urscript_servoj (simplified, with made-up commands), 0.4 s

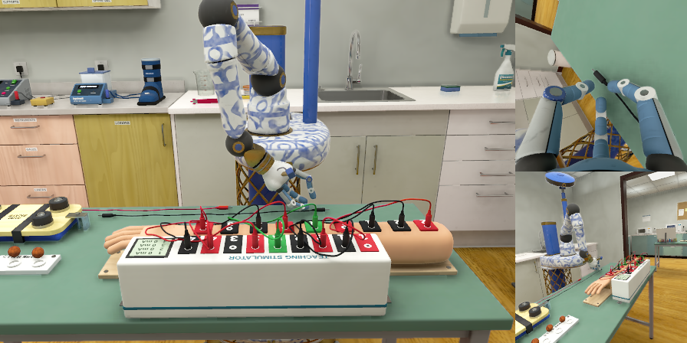R joints 28 50 11 136 71 37 -4, 325 100 836, -2 73 -68, 1 -68 -73, 24, tips 0 -20 147, 17 10 146, -17 10 147. Torso joints 581. Base. Camera 1356 -24 1297, -94 -1 -34, -1 100 -2
servoj([0.4842, 0.8727, 0.1840, 2.3809, 1.2329, 0.6496, -0.0612])
rq_move(212)
set_thumb([0.000, -0.020, 0.147])
set_index([0.017, 0.010, 0.146])
set_middle([-0.017, 0.010, 0.147])
set_torso([0.581])
set_base([0.000, 0.000, 0.0000])

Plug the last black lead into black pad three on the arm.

servoj([0.4655, 0.9155, 0.2308, 2.3750, 1.3155, 0.6031, -0.1069])
set_middle([-0.018, 0.011, 0.147])
set_base([0.000, 0.000, -0.0001])
